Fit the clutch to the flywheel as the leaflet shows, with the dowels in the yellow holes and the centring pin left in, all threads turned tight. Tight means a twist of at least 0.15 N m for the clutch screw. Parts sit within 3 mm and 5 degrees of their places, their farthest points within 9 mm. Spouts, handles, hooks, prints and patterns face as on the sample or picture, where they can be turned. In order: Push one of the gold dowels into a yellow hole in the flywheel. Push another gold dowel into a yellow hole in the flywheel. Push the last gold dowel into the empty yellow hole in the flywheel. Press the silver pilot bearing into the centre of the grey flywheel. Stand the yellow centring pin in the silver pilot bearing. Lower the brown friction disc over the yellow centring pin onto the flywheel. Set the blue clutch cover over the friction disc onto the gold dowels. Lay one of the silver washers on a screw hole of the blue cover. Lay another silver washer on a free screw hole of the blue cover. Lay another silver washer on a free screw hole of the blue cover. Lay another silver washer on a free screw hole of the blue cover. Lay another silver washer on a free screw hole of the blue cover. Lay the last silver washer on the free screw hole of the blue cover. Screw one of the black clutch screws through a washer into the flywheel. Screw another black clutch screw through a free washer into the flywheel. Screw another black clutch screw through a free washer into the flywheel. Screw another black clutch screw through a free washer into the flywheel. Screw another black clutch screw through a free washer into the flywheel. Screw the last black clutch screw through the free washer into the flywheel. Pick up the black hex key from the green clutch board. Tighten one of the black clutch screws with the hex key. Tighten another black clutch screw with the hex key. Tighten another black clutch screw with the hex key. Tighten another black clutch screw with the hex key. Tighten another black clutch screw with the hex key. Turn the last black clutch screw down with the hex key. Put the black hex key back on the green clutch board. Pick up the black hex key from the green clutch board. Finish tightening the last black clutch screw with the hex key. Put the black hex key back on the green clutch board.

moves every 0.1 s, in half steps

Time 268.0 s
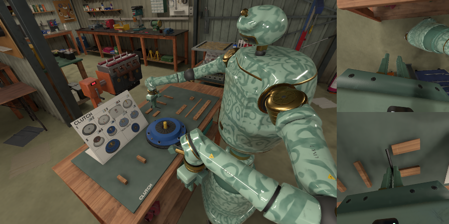C536 R461673517501600501444501417006e533610516 L512633328499600501578500562021e567581280

R494500490
hold
R500500500498500501500
hold
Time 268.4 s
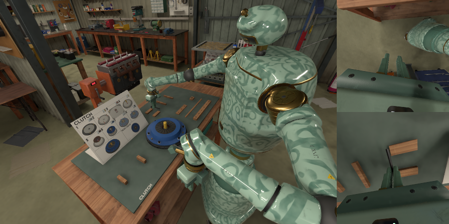C536 R460673516500600501444501417005e532610515 L512633328499600501578500562021e567581280

hold
hold
R502488499500500500490
R505472496
R514458486500498500500
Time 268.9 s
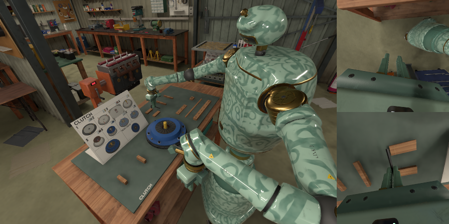C536 R461670515500600502443501418005e532609516 L512633328499600501578500562021e567581280

R528450471500494500500
R547454453500492500500
R562460434499490498500
R573466425497488497500
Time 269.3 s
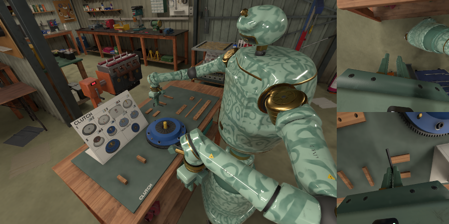C536 R470661505499600502448501414005e539609524 L512633328499600501578500562021e567581280

R575470421497486497500
R575476421499486498500
R575480421499488498500
R578486421500488497500
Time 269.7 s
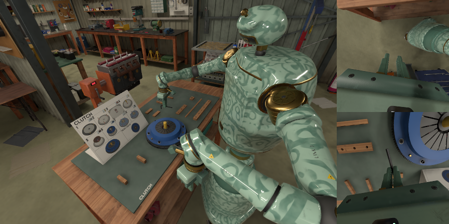C536 R486655488499600501457501410005e544608529 L512633328499600501578500562021e567581280

R576492423500486497500
R567500431499488498500
R553508442499490498500
R536522462
